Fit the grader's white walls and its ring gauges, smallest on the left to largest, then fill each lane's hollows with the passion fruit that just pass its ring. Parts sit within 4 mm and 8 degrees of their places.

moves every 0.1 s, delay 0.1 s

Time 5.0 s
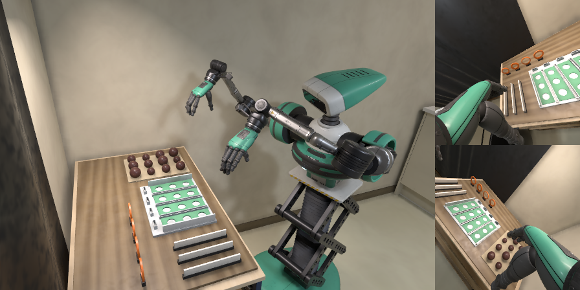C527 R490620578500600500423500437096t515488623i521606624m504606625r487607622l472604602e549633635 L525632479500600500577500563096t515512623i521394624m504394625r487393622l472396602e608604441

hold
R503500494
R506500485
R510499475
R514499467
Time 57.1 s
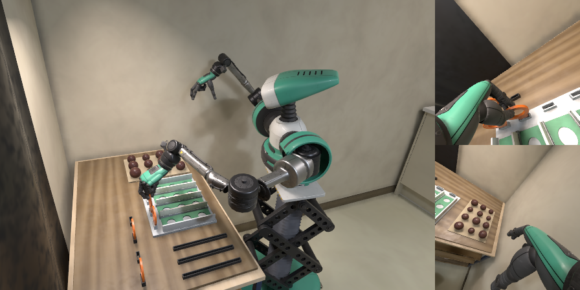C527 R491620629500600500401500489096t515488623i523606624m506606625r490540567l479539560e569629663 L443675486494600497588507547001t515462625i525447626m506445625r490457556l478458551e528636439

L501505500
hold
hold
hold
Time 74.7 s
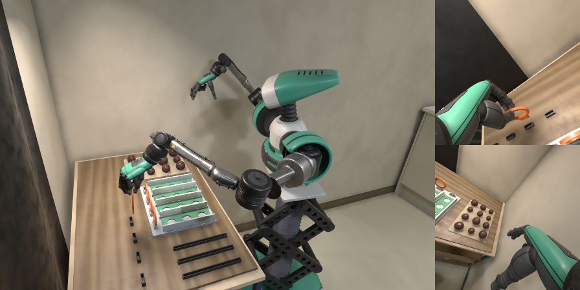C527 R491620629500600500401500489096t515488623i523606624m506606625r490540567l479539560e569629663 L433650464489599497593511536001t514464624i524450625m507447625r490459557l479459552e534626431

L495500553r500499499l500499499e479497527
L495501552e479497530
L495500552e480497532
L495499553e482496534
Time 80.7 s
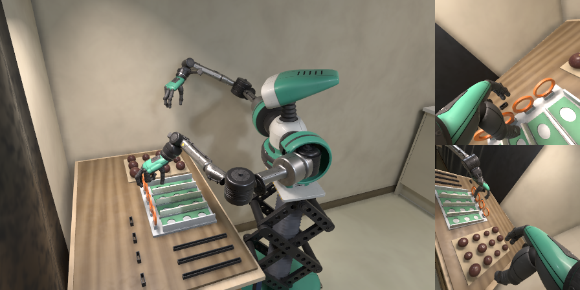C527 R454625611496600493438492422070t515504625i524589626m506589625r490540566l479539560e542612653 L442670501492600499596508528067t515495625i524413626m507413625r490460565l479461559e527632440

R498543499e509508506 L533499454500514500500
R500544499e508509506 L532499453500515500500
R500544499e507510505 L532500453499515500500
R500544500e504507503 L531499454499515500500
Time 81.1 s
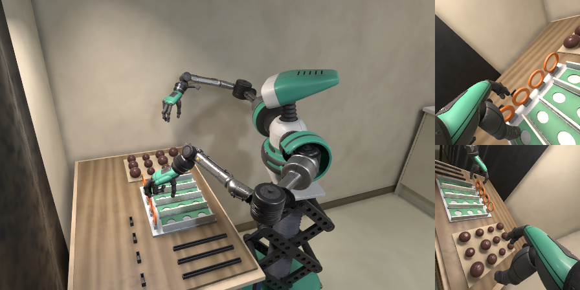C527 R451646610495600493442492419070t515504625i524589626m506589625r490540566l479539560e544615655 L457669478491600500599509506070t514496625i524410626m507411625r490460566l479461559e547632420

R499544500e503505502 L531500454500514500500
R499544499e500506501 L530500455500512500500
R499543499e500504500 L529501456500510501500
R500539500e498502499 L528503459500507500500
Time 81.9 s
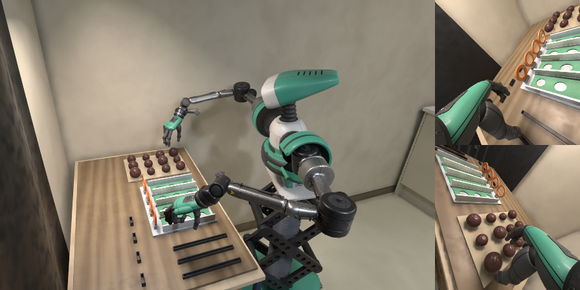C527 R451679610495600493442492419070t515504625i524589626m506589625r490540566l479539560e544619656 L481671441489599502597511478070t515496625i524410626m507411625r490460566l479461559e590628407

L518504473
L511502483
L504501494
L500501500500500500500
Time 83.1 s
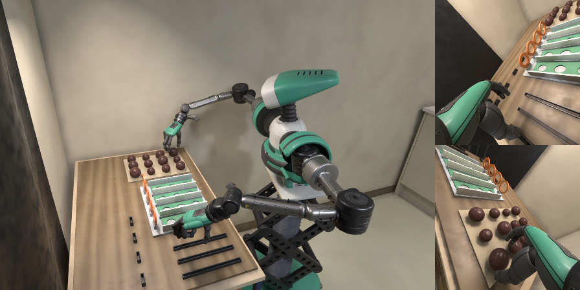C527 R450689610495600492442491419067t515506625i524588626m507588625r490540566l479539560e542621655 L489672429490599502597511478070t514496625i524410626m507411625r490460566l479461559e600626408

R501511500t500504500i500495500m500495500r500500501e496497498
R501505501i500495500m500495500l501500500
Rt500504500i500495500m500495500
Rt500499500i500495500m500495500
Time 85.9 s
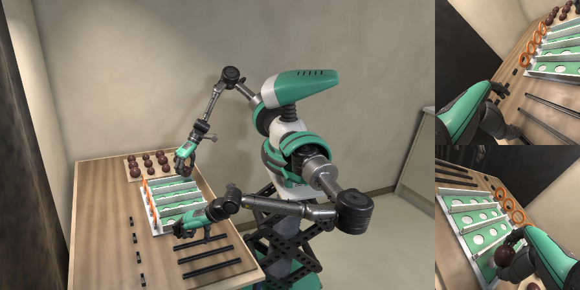C527 R474681540495600494433492426047t515512624i524574625m507574625r490542556l478542551e524592627 L489672429490599502597511478070t515496625i524410626m507411625r490460566l479461559e600626408

hold
hold
hold
hold
R500511502e495513505
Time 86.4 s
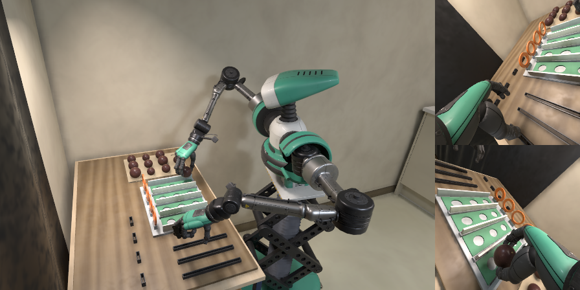C527 R474681539494600493433491426047t515512624i524574625m507574625r490542556l478542551e524593628 L489672429490599502597511478070t514496625i524410626m507411625r490460566l479461559e600626408

R500522503e491526509
R500525502e490526506
R500521501t500509499i499496499m500496499r500501500
R500512500t500503500i500499500m500499500
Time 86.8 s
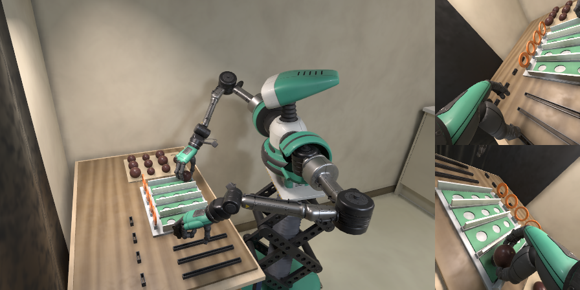C527 R474688540495600494433492426047t515512624i524574625m507574625r490542556l478542551e521601630 L489673429490599502597511478070t514496625i524410626m507411625r490460566l479461559e600626408

R501506500t500499500i500501500m500501500r500499500
Rt500499500i500501500m500501500r500499500
Rt500498500i500502500m500502500
Rt500498500i500502500m500502500
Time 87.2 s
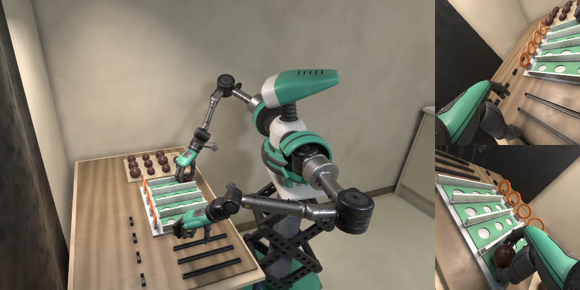C527 R474692540494600494433491426051t515510624i524575625m507576626r490542556l478542551e519604630 L489672429490599502597511478070t514496625i524410626m507411625r490460566l479461559e600626408

Rt500496500i500507500m500507500r500500501l500499501
Rt500497500i500507500m500507500r500498503
Rt500499500r500499506l500499504
R499494501t500498500i500505500m500505500r500499504l501499503
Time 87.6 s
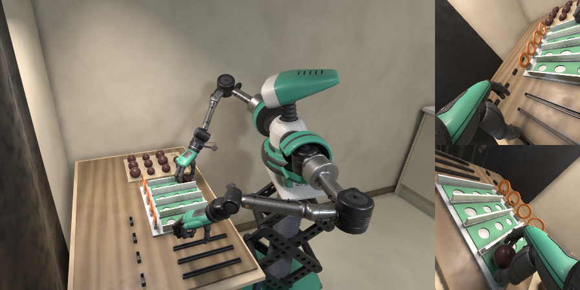C527 R474692540494600493433491426058t515507624i524580625m507580626r490542557l478541551e519603630 L489672429490599502597511478070t514496625i524410626m507411625r490460566l479461559e600626408

R498484503t500497500i500506500m500506500r500500503l501499506
R492477511t500498500r500500502
R483475524499498500500i500503500r500500502l500499504e518490516
R476477533498497501500r500500502l500500502e519502524
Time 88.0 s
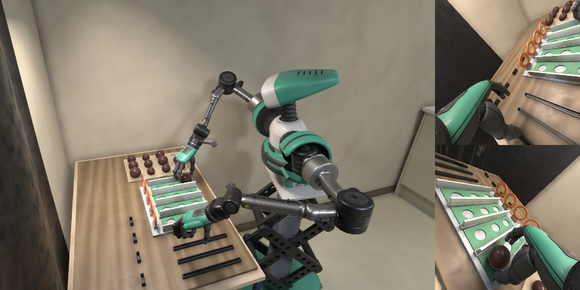C527 R472686542494600494433491426069t515504624i524588625m507588626r490540562l479540557e522599631 L489672429490599502597511478070t514496625i524410626m507411625r490460566l479461559e600626408

R472482538498497501500r500500502e517511526
R470486540498496502500r500500502e514519525
R469493540498495502500r500500502
R469498540498495502500
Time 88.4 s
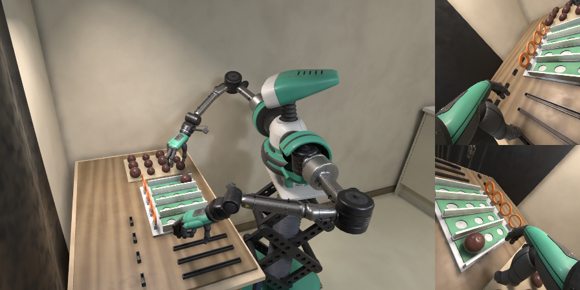C527 R461678558493599490436487424070t515504624i524589625m507589626r490540565l478539559e530603641 L489672429490599502597511478070t514496625i524410626m507411625r490460566l479461559e600626408

R470501541498496502500
R471502539499497501500e502512505
R473503535499497501500e498507500
R476503529
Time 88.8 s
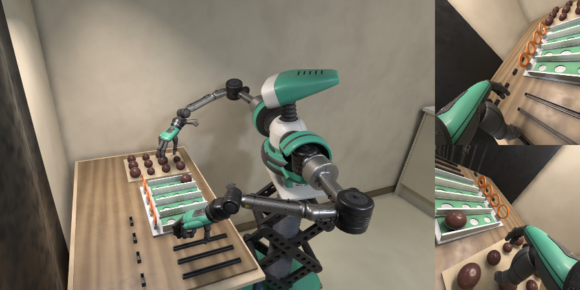C527 R448678575491599487441484421070t515504624i524589625m507589626r490540566l478539559e532613647 L489672429490599502597511478070t515496625i524410626m507411625r490460566l479461559e600626408

R481504524
R488502516
R495501507
hold
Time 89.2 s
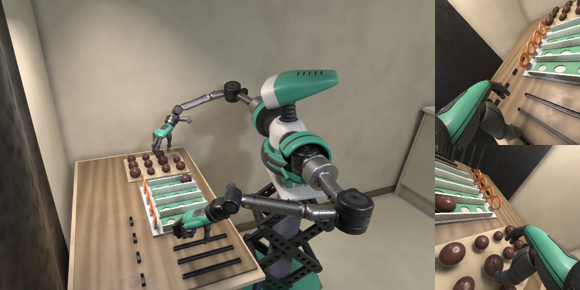C527 R440679586491599486443483420070t515504624i524589625m507589626r490540566l478539559e530616646 L489672429490599502597511478070t514496625i524410626m507411625r490460566l479461559e600626408

hold
hold
hold
R500510501
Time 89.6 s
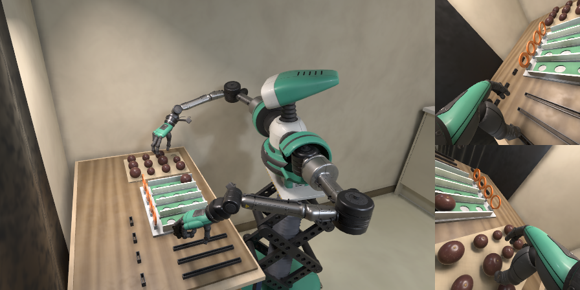C527 R439679586491599486443483420070t515504624i524589625m507589626r490540566l478539559e530616646 L489672429490599502597511478070t515496625i524410626m507411625r490460566l479461559e600626408

R500520501t500503500i500498500m500497500
R500525501i500499500m500499500e495505497
R500525500t500507500i500497500m500497499r500500498l501500499e494501495
R500522500t500504500i500496500m500496500r500500501l501500500
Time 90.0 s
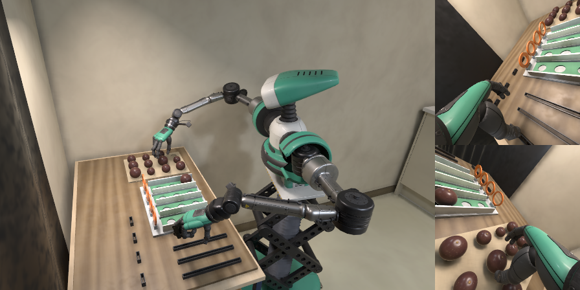C527 R440686587491599486443483420067t515506624i524588625m507588626r490540566l478539559e529618646 L489672429490599502597511478070t514496625i524410626m507411625r490460566l479461559e600626408

R500518500t500504500i500495500m500495500r500500501
R500510500t500504500i500495500m500495500r500500501
R500503500t500504500i500495500m500495500
Rt500504500i500495500m500495500
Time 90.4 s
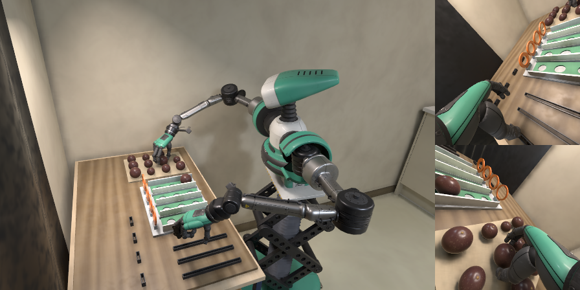C527 R439694586491599486443483420058t515511624i524583625m507583625r490540566l479539559e527620644 L489672429490599502597511478070t514496625i524410626m507411625r490460566l479461559e600626408

Rt500498500i500495500m500495500
Rt500498500i500495500m500495500
Rt500503500i500499500m500499500
Rt500510499i500499499m500499499r500500498l500500499
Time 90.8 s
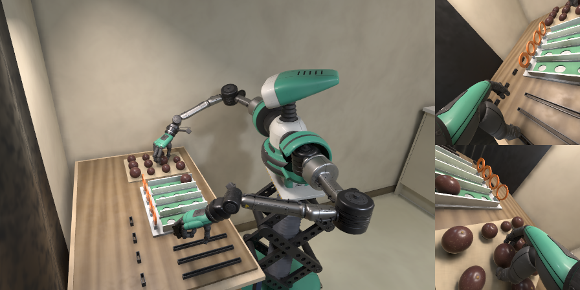C527 R439694587491599486443483420052t515511625i524578626m507578625r490540566l479539559e527620644 L489672429490599502597511478070t514496625i524410626m507411625r490460566l479461559e600626408

Rt501516499i499498500m500498499r500500497l500500497
R501497500t501513499i499496500m500496499r500500497
R502488497t501512499i499493500m499493499r500500497
R503477493i499492499r500500497l501500498
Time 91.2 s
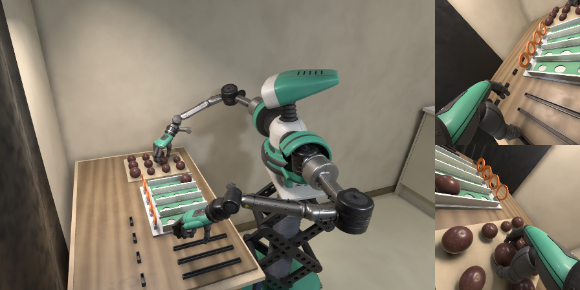C527 R439694586491599486443483420049t515515624i524579626m507579625r490540564l479540557e527620644 L489672429490599502597511478070t514496625i524410626m507411625r490460566l479461559e600626408

R506469484r500500497l501501498
R511467474r500500497l500501498
R515476464i500494499r500500497l500500498
R517488457
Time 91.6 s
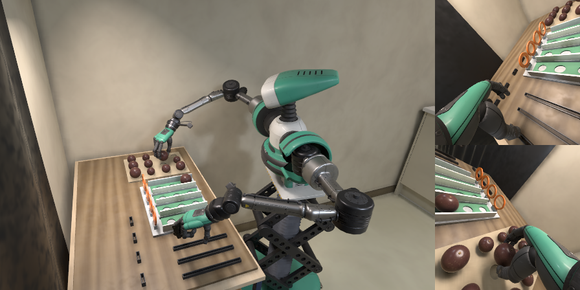C527 R441684581490599486443483420047t515515625i523577626m506577625r490540561l479540555e529613644 L489672429490599502597511478070t514496625i524410626m507411625r490460566l479461559e600626408

R518496454t500511498r500501498l500501498
R519499453e489474476
R519500453
R519500454r500501499l500501499
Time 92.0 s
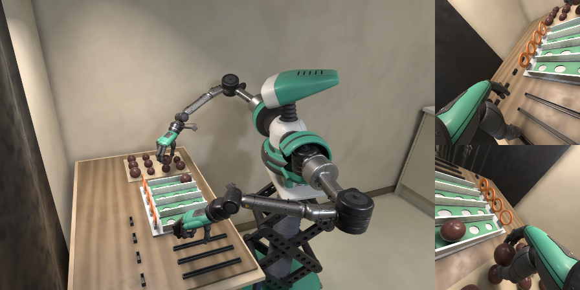C527 R449679560491599486443483420047t515515624i524577625m506577625r490541558l479541552e525603637 L489672429490599502597510478070t514496625i524410626m507411625r490460566l479461559e600626408

R519501455e489478467
R517502458e490481466
R514503466r499501499e491493477
R510505476e492506492
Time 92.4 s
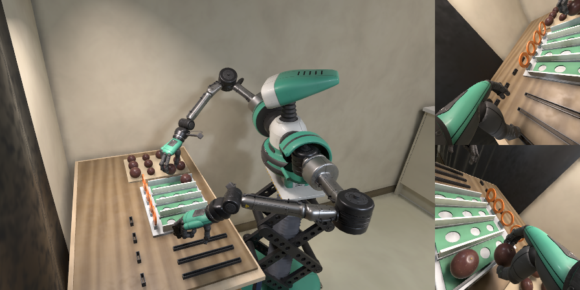C527 R456680543490599486443483420047t515515624i524577625m506577625r490541557l478542551e520593623 L489672429490599502597511478070t514496625i524410626m507411625r490460566l479461559e600626408

R505503487e494510500
Re498504501
Re500501501
hold
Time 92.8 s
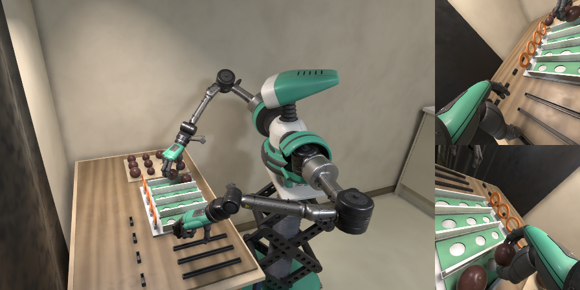C527 R459681534491599486443483420047t515515624i524577625m506577625r490542556l478542551e518595620 L489672429490599502597511478070t515496625i524410626m507411625r490460566l479461559e600626408

R500499500500500501500
R500499500
hold
hold
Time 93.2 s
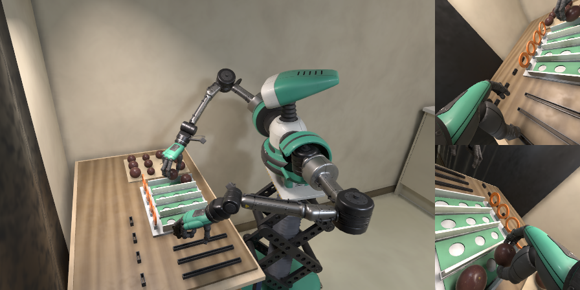C527 R459681534490598486443483420047t515515624i524577625m506577625r490542556l478542551e518594620 L489672429490599502597511478070t514496625i524410626m507411625r490460566l479461559e600626408

R500511502e496509502
R500523503e493515503
R499525503e492521505
R499520502t500509499i500496499m501496499r500501500e493524508
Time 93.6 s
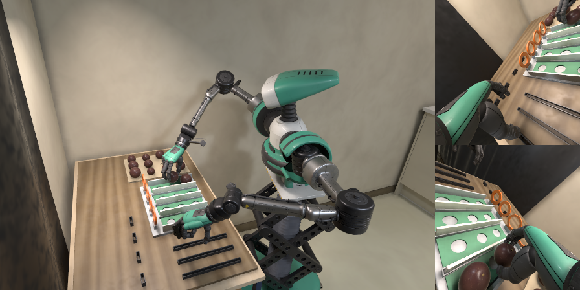C527 R459686534490599486443483420047t515515624i524577625m506577625r490542556l478542551e516597620 L489672429490599502597511478070t514496625i524410626m507411625r490460566l479461559e600626408

R500513501500501500500t500503500i500499500m500499500e496518508
R500505500t500499500i500501500m500501500r500499500
Rt500499500i500501500m499501500r500499500
Rt500498500i500502500m500502500
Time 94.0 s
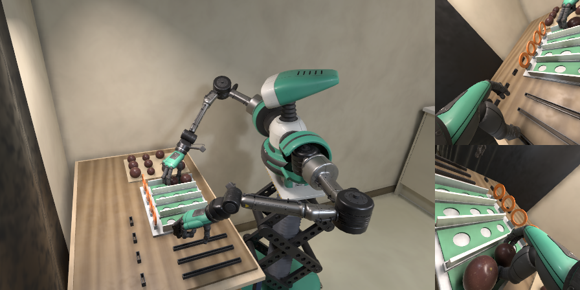C527 R459692535490599486442483420049t515514624i524578625m506578626r490542556l478542551e514604622 L489672429490599502597511478070t514496625i524410626m507411625r490460566l479461559e600626408

Rt500498500i500502500m500502500
Rt500496500i500505500m500505500r500500501l500499501
Rt500497500r500499502l500500503
Rt500499500m500503500r500499506l500499504
